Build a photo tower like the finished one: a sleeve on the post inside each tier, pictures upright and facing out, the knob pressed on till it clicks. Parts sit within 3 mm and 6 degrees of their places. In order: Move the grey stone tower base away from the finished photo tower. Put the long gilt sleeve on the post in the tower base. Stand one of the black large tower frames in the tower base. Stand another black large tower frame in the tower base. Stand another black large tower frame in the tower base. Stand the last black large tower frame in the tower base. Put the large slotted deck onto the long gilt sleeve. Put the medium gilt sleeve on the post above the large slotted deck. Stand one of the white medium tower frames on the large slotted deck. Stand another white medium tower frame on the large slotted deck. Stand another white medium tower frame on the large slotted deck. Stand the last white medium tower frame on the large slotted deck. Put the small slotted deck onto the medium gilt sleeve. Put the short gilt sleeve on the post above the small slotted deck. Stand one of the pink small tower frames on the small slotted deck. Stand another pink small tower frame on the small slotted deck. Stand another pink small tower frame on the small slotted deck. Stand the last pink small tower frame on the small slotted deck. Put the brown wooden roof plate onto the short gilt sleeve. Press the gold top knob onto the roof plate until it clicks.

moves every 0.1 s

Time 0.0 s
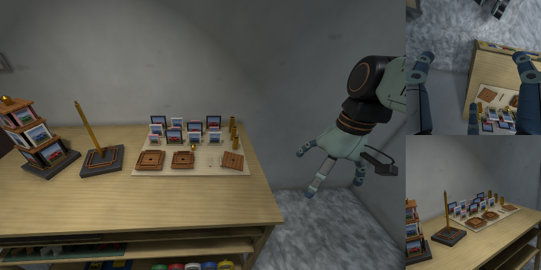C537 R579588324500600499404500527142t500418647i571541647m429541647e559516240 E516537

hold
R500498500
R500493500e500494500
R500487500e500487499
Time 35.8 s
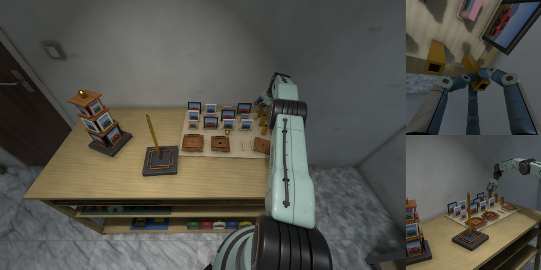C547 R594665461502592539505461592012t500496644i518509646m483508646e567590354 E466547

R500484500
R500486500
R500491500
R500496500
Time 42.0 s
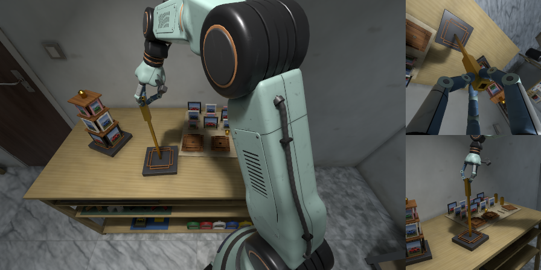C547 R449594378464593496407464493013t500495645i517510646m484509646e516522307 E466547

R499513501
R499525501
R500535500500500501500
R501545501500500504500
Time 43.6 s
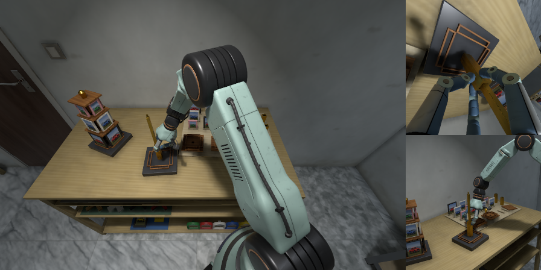C547 R449662378457590495410456494013t500495645i518509646m485510645e506542328 E466547

R498509502
R498505502
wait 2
Rt500503499i480496491m517493491
Rt500501500i493499498m506498498
Rt500499500i501500500m499501500
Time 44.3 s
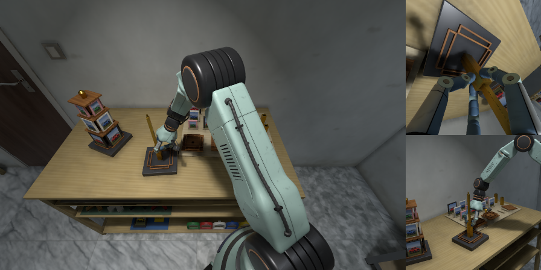C547 R449663378456590495410456494014t500495645i519510646m484510645e505543329 E466547

Rt500497500i502501500m497502500
Rt500495500i503502500m496503500
Rt500478501i509507500m488507501
Rt500475500i510509500m492504501
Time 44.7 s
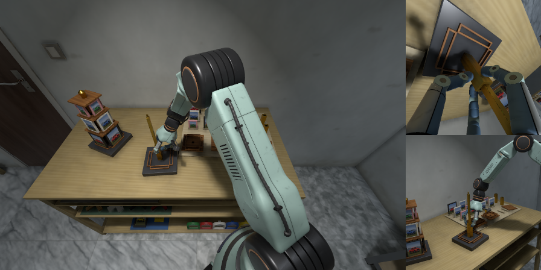C547 R449664378456590495410456494026t500488646i524512646m480513646e505544329 E466547

Rt500482501m497501501
Rt500495500i500501500
Rt500502501i495496500
Ri493495500
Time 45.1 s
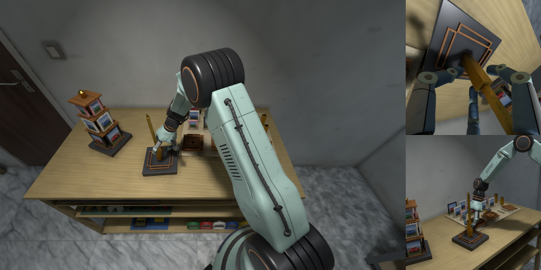C547 R449664378456590496410456494044t500472646i529517646m476514647e505544329 E466547

hold
hold
hold
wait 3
R501500500
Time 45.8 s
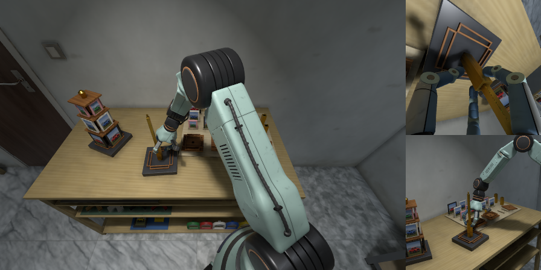C547 R449664378456590496410456494039t500473647i524514646m477514647e505544329 E466547

hold
hold
hold
R500492500
R502483500
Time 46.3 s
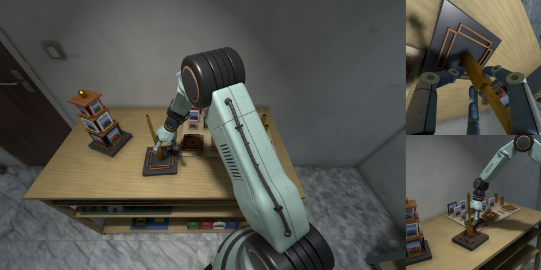C547 R449663378456590496410456494039t500473647i524514646m477514647e506543328 E466547

R507479500500501500500
R516480502499503499500
R532484508497508497500
R546487516496513496500
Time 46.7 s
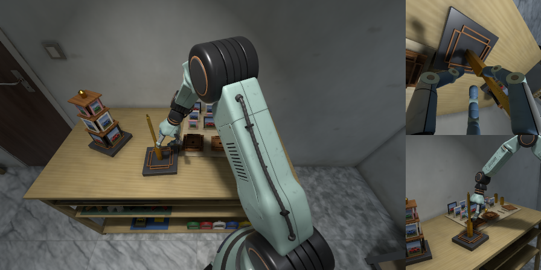C547 R454655379457590496410457498039t500473647i524514646m477514647e511537326 E466547

R549491526494521494500
R545494533493527492500t500503500i497498500m503498500
R536498535493531491500t500505498i495497498m506496498
R529499535494532491500t500503500i497499500m502498500
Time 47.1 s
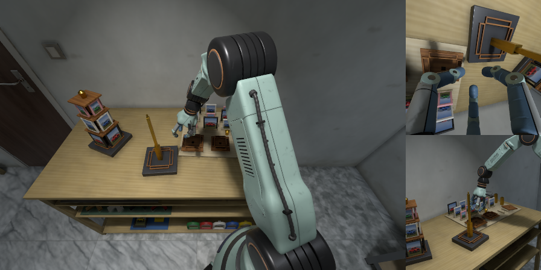C547 R476651393467595502413469538034t500475646i522512646m479513647e518537328 E466547

R524499533495533492500t500506498i494497498m507496497
R522500531496534493500t500499501i501501501m499500501
R521500531498534493500m499501501
R522499533499535494500i502501501
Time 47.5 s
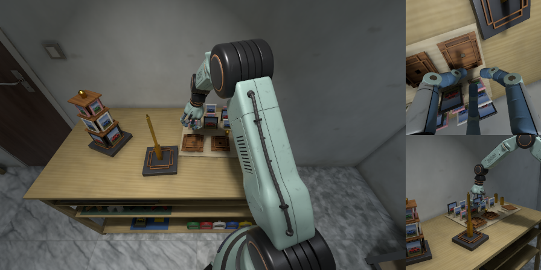C547 R486651406479598508435480574027t500478646i519511645m482510646e519541333 E466547

R524499534500534495500
R527499536501533495500
R532499540502530496500
R536500542503526497500
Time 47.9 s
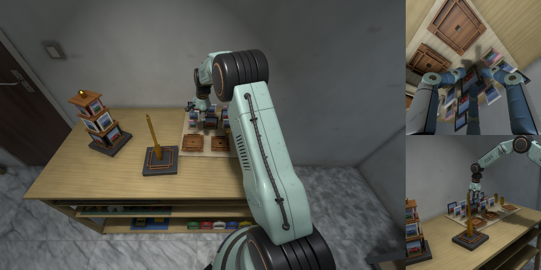C547 R500651425495599516483484597031t500476647i521512646m480512647e521549340 E466547

R534505537503519498500
R528511530502512499500
R518517519501506499500
R509519509501503500500
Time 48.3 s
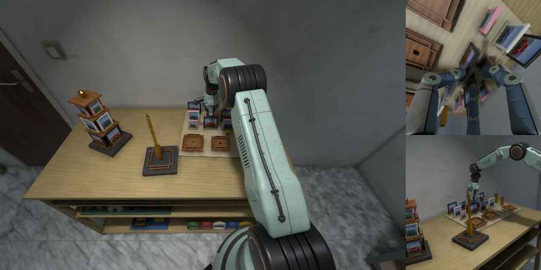C547 R512655438501598518503482598032t500476647i521512646m480512647e525560347 E466547

R502513502
R500506500
hold
hold
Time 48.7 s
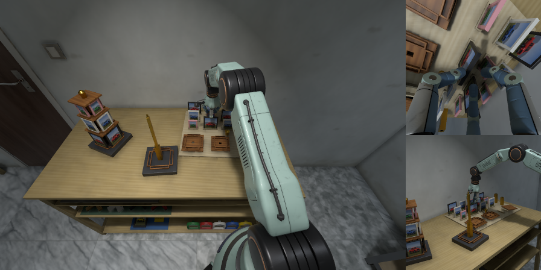C547 R512659438500598519504481598032t500476647i521512646m480512647e525562348 E466547

hold
R500507500t500505500i497498501m505497500
R500514500
R500517500t500505500i496498500
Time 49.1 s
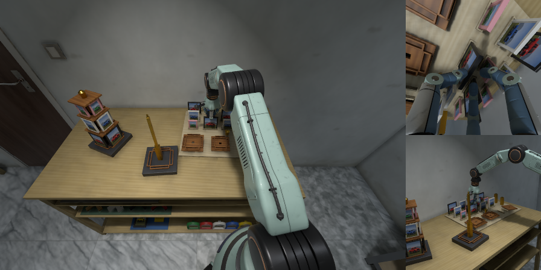C547 R512663438500598519504481598024t500480647i518511647m483510647e525563349 E466547

R500515500t500505500i495497500m505497500
R500509500t500505500i495497500m505497500
Rt500505500i495497500m505497500
R500500500t500505500i495497500m505497500
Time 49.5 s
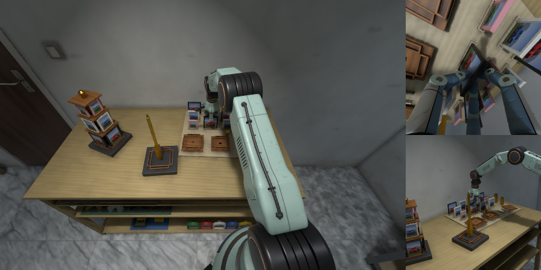C547 R512666438500598519504481598015t500484647i514508647m487508647e525565350 E466547

Rt500500499i495497499m506496499
Ri494496499m506496499
R500500500i494496499m506495499
R500495500m506496499
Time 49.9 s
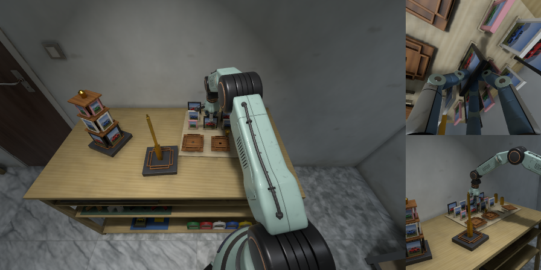C547 R512666438500598519504481598009t500483647i509506647m492506648e525565350 E466547

R500489500t500501500i495497500
R500483500t500504498i496497497m505496496
R500481500t500510496i489493493m512492492
R500484500t500516492i483490487m518489486
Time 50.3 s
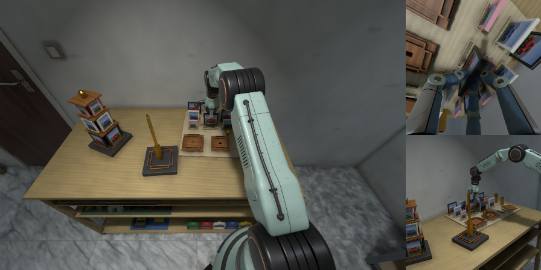C547 R512658439500598519504481598005t500483647i507504646m495504647e525562348 E466547

R500493500t500516492i482489487m519488486
R500498500t500516492i482490487
hold
hold
R499493498
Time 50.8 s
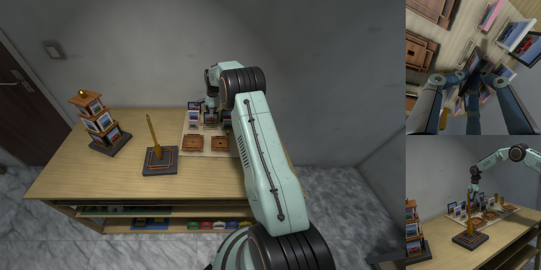C547 R512658438500598519504481598004t500484646i506503646m495503646e526561348 E466547

R496487495
R488486484
R480488471
R472489460
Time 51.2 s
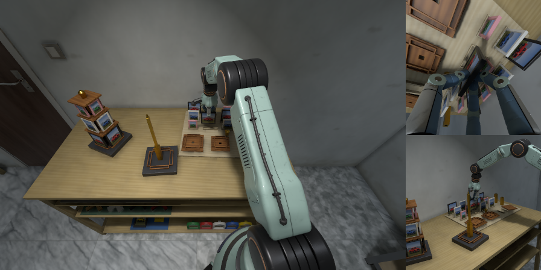C547 R507652431500598519503481598004t500484646i506503646m495503646e523552342 E466547

R467492452499499500500
R465494448498498500500
R465496447497498500500
R467498446497498500500
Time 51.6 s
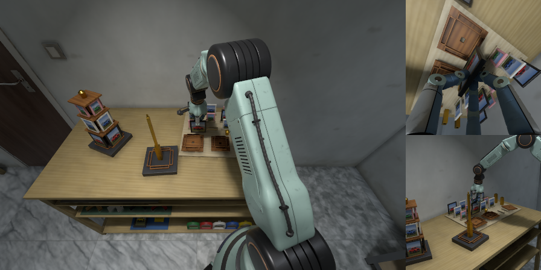C547 R493649409500598518501482598004t500484646i506503646m495503646e517539330 E466547

R467499444497497500500
R468499443496497500500
R468500444496497500500
R465502446496497500500
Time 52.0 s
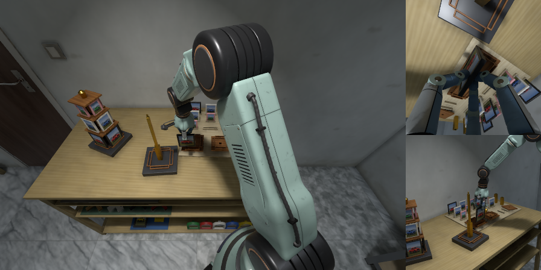C547 R479649385500599514497486599004t500484646i506503646m495503646e511530318 E466547

R461504450497497501500
R454506460497498501500
R449507471
R451509482
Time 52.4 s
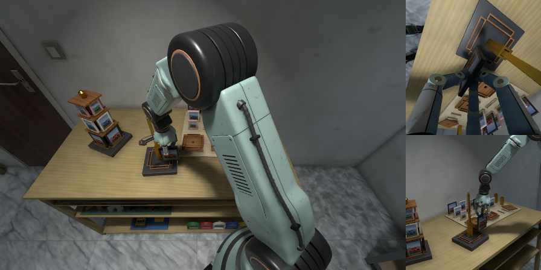C547 R460651367499599511494489599003t500484646i506503646m495503646e503530311 E466547

R458510490499499500500
R473512496
R486513499
R495509500
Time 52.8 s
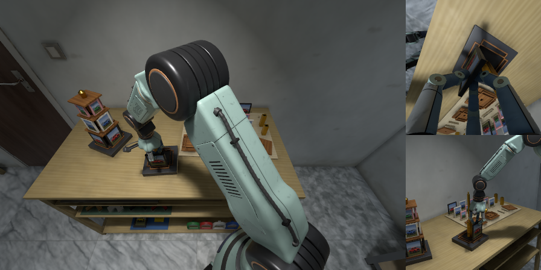C547 R447656364499599510493490599003t500484646i506503646m495503646e495536312 E466547

R499505500
hold
hold
hold
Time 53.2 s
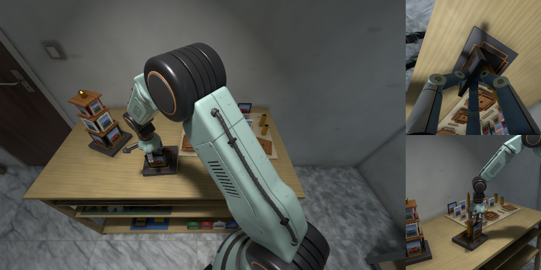C547 R446658364499599510493490599003t500484646i506503646m495503646e494537313 E466547

R501500500499500501500
R501501501497499501500
R502501501497499501500
R502502501497499501500
